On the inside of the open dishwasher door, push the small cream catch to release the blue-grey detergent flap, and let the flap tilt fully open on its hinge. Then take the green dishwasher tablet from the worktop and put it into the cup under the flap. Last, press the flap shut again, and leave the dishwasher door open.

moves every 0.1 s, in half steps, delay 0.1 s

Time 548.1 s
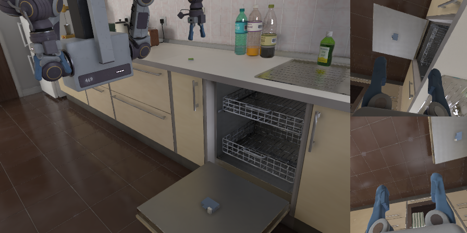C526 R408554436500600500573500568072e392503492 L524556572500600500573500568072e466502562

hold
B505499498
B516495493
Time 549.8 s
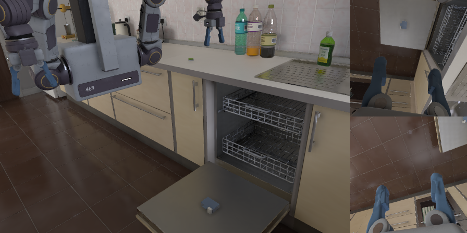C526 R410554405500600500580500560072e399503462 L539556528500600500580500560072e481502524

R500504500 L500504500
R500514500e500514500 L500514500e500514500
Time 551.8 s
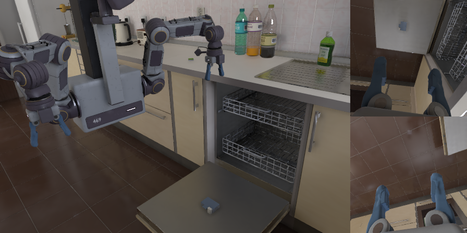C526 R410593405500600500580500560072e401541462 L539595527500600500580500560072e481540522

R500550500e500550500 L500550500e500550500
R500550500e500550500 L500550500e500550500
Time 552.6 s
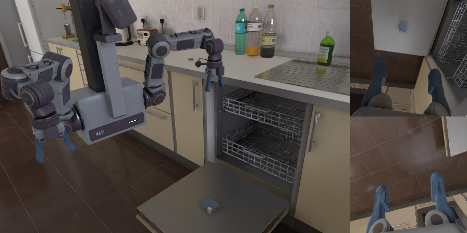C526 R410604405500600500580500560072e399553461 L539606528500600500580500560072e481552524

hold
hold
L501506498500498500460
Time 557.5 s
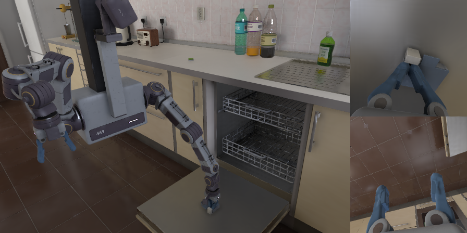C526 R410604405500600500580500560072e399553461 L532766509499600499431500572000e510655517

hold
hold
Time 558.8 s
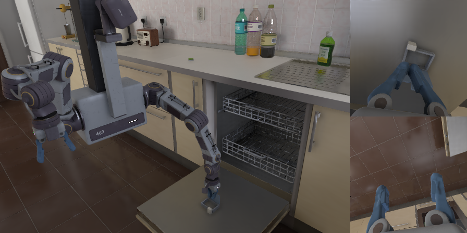C526 R410604405500600500580500560072e399553461 L532746507499600498431501572000e516633505

hold
L502498501
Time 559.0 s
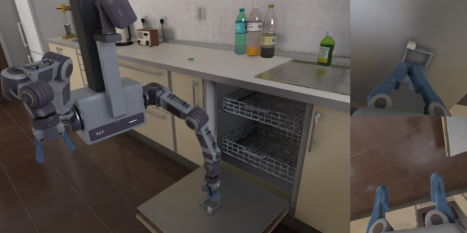C526 R410604405500600500580500560072e399553461 L532744507498600498431500572000e516630504

hold
L503496500500502500540
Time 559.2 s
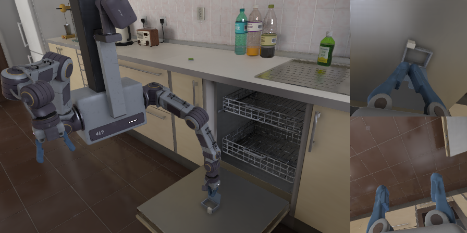C526 R410604405500600500580500560072e399553461 L532743507498600498431500572000e516630505

L516472503501508498540
L533444508501514498540
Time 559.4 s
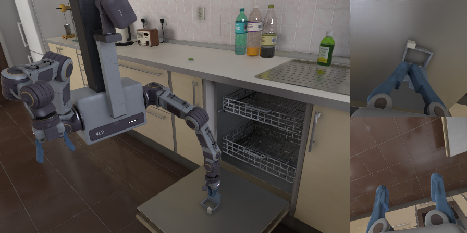C526 R410604405500600500580500560072e399553461 L532743507498600498431500572000e516630504

L550416512501522498540
L561398516501528498540
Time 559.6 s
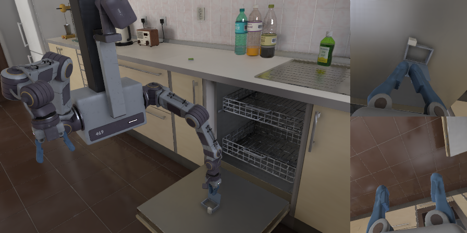C526 R409604405500600500580500560072e399553461 L534739508499600498434500575004e517626504

L564388519501530498534e505414497
L564384519501530498500e503414503
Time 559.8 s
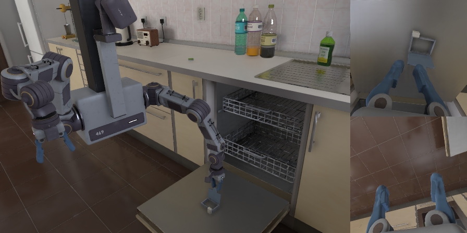C526 R410604405500600500580500560072e399553461 L540730509499600499440501580021e518619504

L564382519503530497500
L565382520503532497500
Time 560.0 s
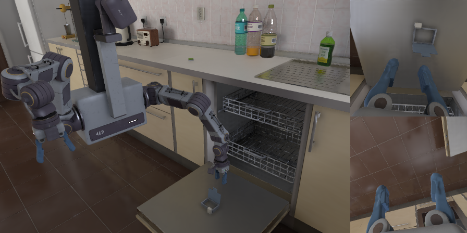C526 R410604405500600500580500560072e399553461 L545720511500600499448501585039e519611504

L564382521503532497500
L561382522500532497500
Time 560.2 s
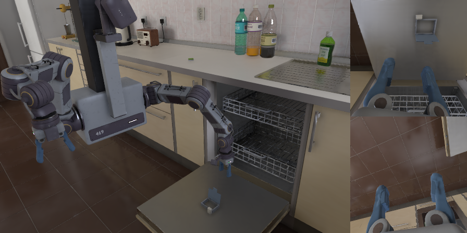C526 R410604405500600500580500560072e399553461 L551710512501600499456501590046e519604505

L558380522500532497500
L557380523501532496500
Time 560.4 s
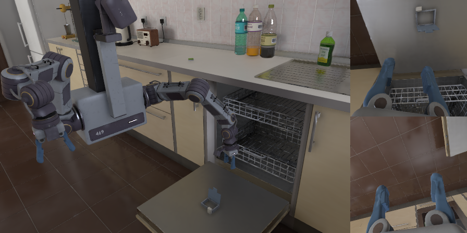C526 R410604405500600500580500560072e399553461 L556699514502600499465502594046e518597507

L557380523501532496500
L557378523501532496500e492446530
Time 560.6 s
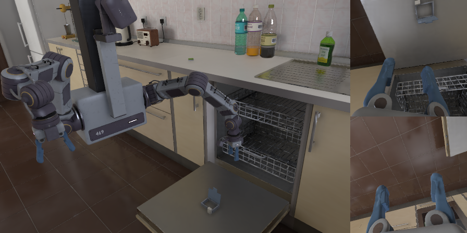C526 R410604405500600500580500560072e399553461 L561688516504600499475502597046e518590509

L557378523500532494500e494452534
L555378525500532494500e495456539
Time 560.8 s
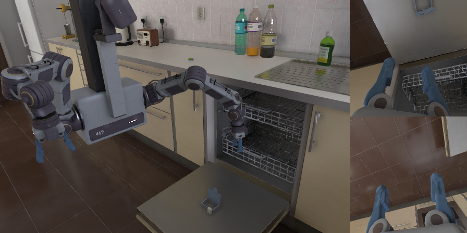C526 R410604405500600500580500560072e399553461 L566678518505600498484502599046e517585512

L553378525500532494500e499458544
L551378526500532494500
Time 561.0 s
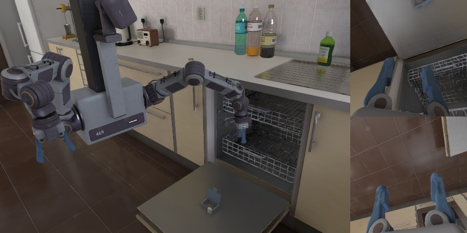C526 R410604405500600500580500560072e399553461 L571667520507600497494503600046e516581515

L551376526499532492500
L550376528499532492500
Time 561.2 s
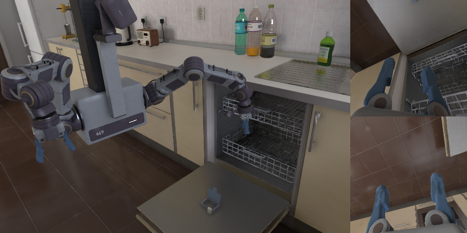C526 R410604405500600500580500560072e399553461 L576656522508600496504503600046e516577519

L547376528499532492500
L546376530499532492500
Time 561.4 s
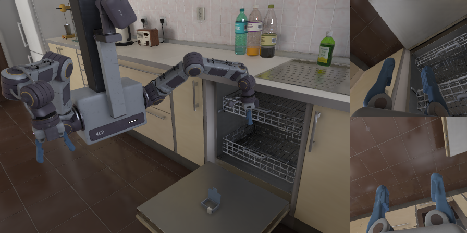C526 R410604405500600500580500560072e399553461 L580645524511599495514504599046e516574525

L544374528498532490500
L542374528499532489500
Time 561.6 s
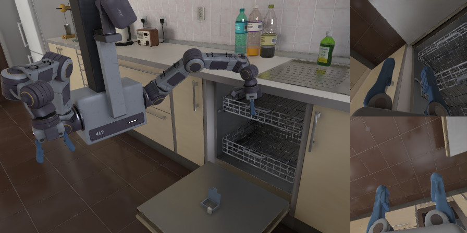C526 R410604405500600500580500560072e399553461 L584634527512599494524503597046e517572531

L540376533499534486500
L539380537499534486500
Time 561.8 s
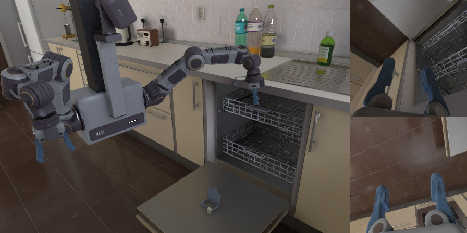C526 R410604405500600500580500560072e399553461 L588623529515599492533503594046e518572540

L535396539498528487500
L528420535496522489500
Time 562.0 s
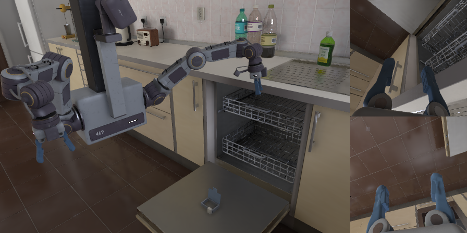C526 R410604405500600500580500560072e399553461 L591612532518598490544501590046e520574547

L517452523498514493500
hold
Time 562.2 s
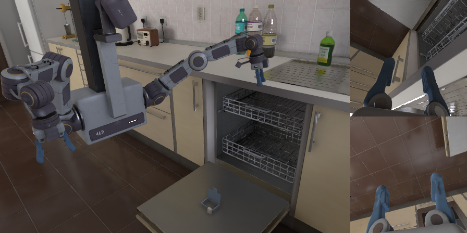C526 R410604405500600500580500560072e399553461 L594604535521597487550501586046e523578550

hold
hold
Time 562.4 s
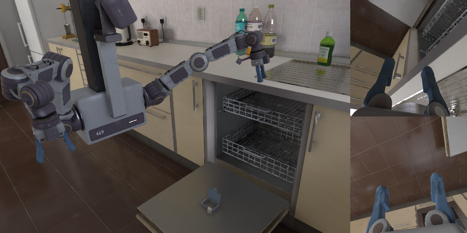C526 R410604405500600500580500560072e399553461 L595601537521597486553500585046e524579550

hold
B497501503
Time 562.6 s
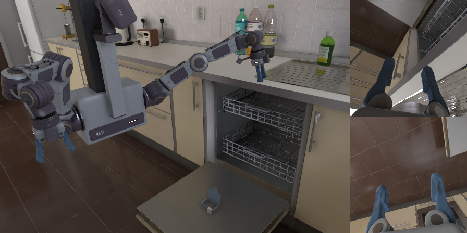C526 R410604405500600500580500560072e399553461 L595601537522597486553500585046e524579550

B491505512
B481509525
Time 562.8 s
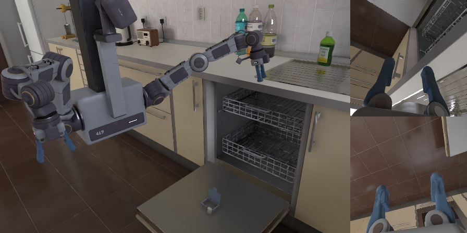C526 R411604406500600500579500561072e400553463 L594601540522597487552500586046e523579553

B471514538
B463517550
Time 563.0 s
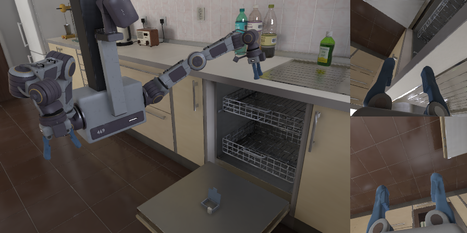C526 R415604410500600500577500564072e400553465 L593601551522597488548500588046e521579558

B456520559
B450522566
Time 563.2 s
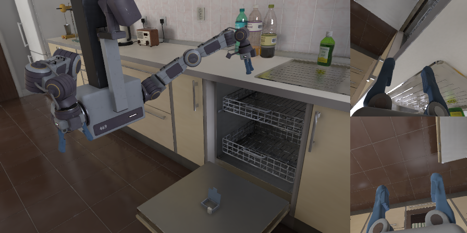C526 R422604420500600500571500570072e403553473 L588601576523597490541500591046e517579575

B446524571
B444524574
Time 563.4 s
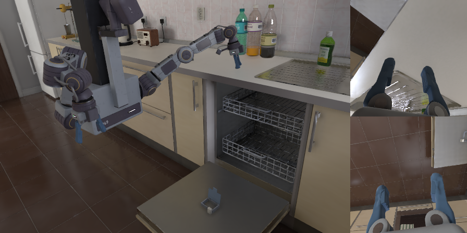C526 R429604433500600500563500578072e405553483 L578601606524597492531500595046e508579596

B443524574
B445524572
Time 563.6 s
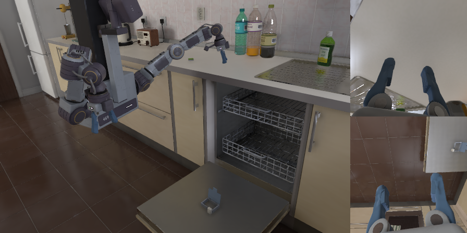C526 R436604449500600500554500584072e406553495 L564601638525597495520500598046e496579619

B450522567
B455520560
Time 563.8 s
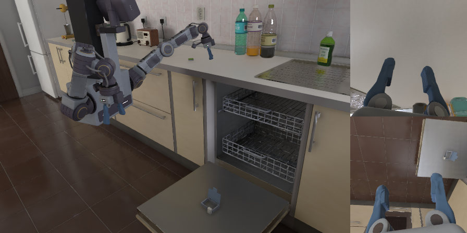C526 R441604464499600500544500590072e406553507 L547601666525597498509500600046e481579641

B462517550
B470513539
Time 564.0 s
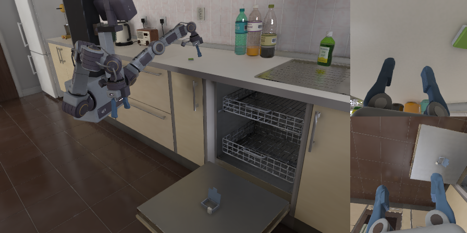C526 R443604480499600500534500594072e404553521 L528601691526597500499500600046e461579663

B480509528
B490505515
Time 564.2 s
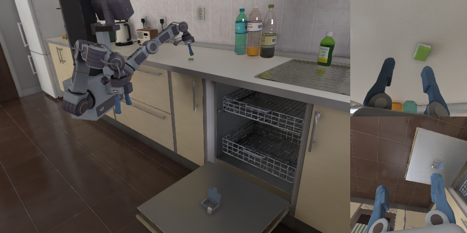C526 R444605485499600500531500595072e403553524 L520601700526597501495500600046e456579667

hold
hold
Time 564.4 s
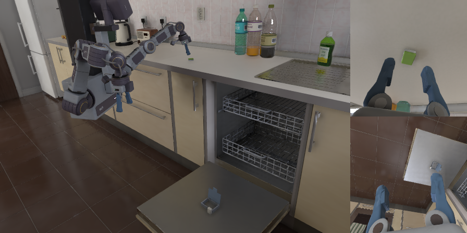C526 R444604487500600500529500596072e403553527 L517601703526597502493500600046e451579671

hold
hold
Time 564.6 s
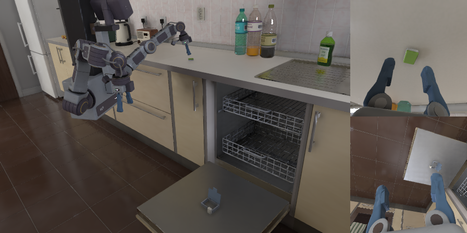C526 R445604486500600500529500596072e403553526 L518601702526597502493500600046e452579671

hold
hold
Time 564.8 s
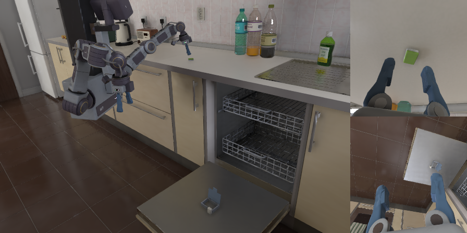C526 R444604486500600500529500596072e403553526 L518601702525597502493500600046e452579671

hold
L510518504500498500500
